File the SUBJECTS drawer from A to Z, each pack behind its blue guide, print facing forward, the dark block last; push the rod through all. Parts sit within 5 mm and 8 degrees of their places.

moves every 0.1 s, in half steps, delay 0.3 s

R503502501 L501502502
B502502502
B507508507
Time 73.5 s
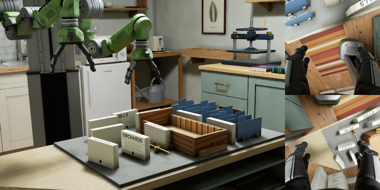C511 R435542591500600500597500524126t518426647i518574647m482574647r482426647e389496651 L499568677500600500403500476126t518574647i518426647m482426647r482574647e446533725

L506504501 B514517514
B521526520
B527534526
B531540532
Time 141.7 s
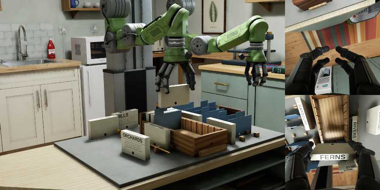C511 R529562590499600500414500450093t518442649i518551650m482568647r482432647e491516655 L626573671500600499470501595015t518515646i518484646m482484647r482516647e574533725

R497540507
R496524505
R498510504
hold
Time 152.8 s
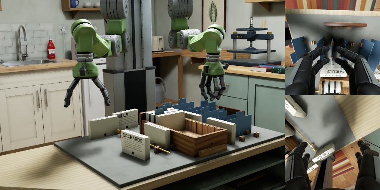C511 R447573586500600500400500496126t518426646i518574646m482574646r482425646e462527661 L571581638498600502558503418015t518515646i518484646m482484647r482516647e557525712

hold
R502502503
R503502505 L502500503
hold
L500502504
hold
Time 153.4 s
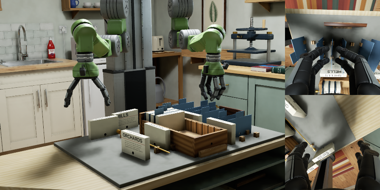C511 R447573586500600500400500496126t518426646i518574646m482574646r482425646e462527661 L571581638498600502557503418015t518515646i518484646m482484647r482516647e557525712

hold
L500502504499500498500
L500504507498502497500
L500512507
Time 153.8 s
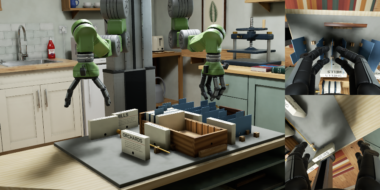C511 R448573586500600500400500496126t518426646i518574646m482574646r482425646e462527661 L571581638498600502558503418015t518515646i518484646m482484647r482516647e557525713

L499522510496500498500
L500528507
L500528504t500498500i500502500m500503499r500496499
L501518502t500495500i500504500m500506499r500494499
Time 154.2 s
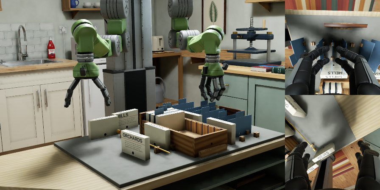C511 R447573586500600500400500496126t518426646i518574646m482574646r482425646e462527661 L571583639500600501557501418015t518515646i518484646m482484647r482516647e556526714

L501510502i500504500m500505500r500494500
Lt500495500i500505500m500504500r500495500
Lt500495500i500505500m500504500r500495500
Lt500495500i500505500m500505500r500495500
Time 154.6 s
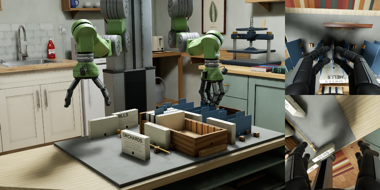C511 R448573586500600500400500496126t518426646i518574646m482574646r482425646e462527661 L571587639500600500557500418010t518512646i518487646m482488646r482512646e556529715

Lt500496500i500505500r500496500
Lt500499500i500501500m500501500r500499500
Lt500496498i500506497m500506497r500494497
Lt500493496i500511494m500511494r500489494
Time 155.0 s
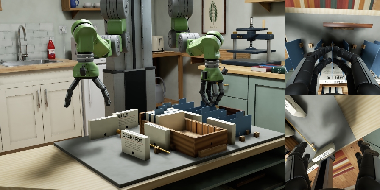C511 R447573586500600500400500496126t518426646i518574646m482574646r482425646e462527661 L571587639500600500557499418000t518507647i518491647m482492647r482507647e556529715

Lt500491495i500513493m500514493r500486493
L499496503i500512494m500513494
L499486503
L500464504
L500442504
L497426499
L492420491
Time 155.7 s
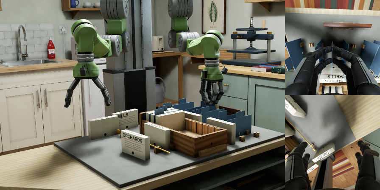C511 R448573586500600500400500496126t518426646i518574646m482574646r482425646e462527661 L571585639500600500557500418000t518506646i518493646m482493646r482506646e556528715

L480424475
L464434457499502503500
L448456435499502506500
L436478419497500507500
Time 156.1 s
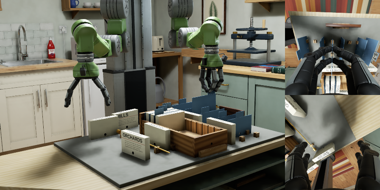C511 R448573586500600500400500496126t518426646i518574646m482574646r482425646e462527661 L570571638500600499557499418000t518506646i518493646m482493646r482506646e556522714

L431494411494498506500
L428500410494500506500
L429500412494500506500
L433502419494500506500
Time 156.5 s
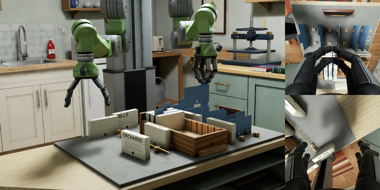C511 R448573586500600500400500496126t518426646i518574646m482574646r482425646e462527661 L557561622497600499557501418000t518506646i518493646m482493646r482506646e553514697

L443514434494500506500
L456526452493500504500
L473534475
L484536493
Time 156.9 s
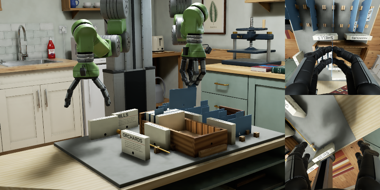C511 R447573586500600500400500496126t518426646i518574646m482574646r482425646e462527661 L544561605494600497557501418000t518506646i518493646m482493646r482506646e549510684

L495528503
hold
hold
L499502503
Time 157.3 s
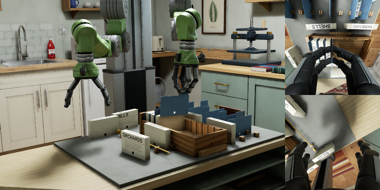C511 R447573586500600500400500496126t518426646i518574646m482574646r482425646e462527661 L537567598492600495556500417000t518506646i518493646m482493646r482506646e546511679

hold
hold
hold
L500502504498500501500
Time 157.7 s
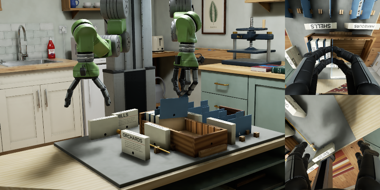C511 R448573586500600500400500496126t518426646i518574646m482574646r482425646e462527661 L537568598492600494557500418000t518506646i518493646m482493646r482506646e546512679

L499502506
L497504507499498503500
L497508507
L499514506
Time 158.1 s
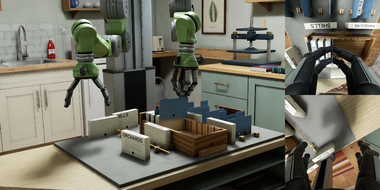C511 R448573586500600500400500496126t518426646i518574646m482574646r482425646e462527661 L537568598492599494557500418000t518506646i518493646m482493646r482506646e546513679

L500518504
L502516503
L503512505
L499508503502500496500
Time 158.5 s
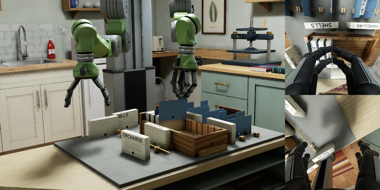C511 R448573586500600500400500496126t518426646i518574646m482574646r482425646e462527661 L536570599491599494557500418000t518506646i518493646m482493646r482506646e546514680

L494506499505500492500
L490504495507500489500
L490504495507500489500
L493502500505500492500
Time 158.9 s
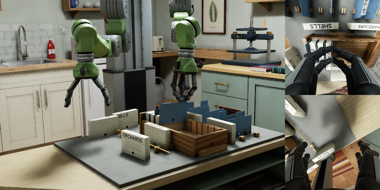C511 R448573586500600500400500496126t518426646i518574646m482574646r482425646e462527661 L536573599493600495557500418000t518506646i518493646m482493646r482506646e546515680

hold
hold
L502500503
hold
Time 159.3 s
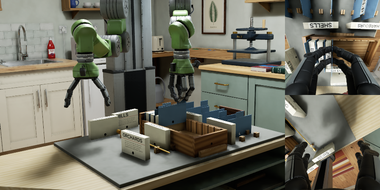C511 R447573586500600500400500496126t518426646i518574646m482574646r482425646e462527661 L534574597499600500557500418000t518506646i518493646m482493646r482506646e542509675

hold
L500506504
L500510504
L500522504
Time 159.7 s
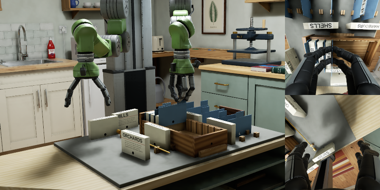C511 R448573586500600500400500496126t518426646i518574646m482574646r482425646e462527661 L535574597499600500557500418000t518506646i518493646m482493646r482506646e542509675

R502500503500502500500 L499530503
R508500502500508500500 L499534503
R514502501500514500500 L499530503t500494497i500508496m500510495r500490495
R523502502500522500500 L500520504t500498499i500503499m500503499r500497499
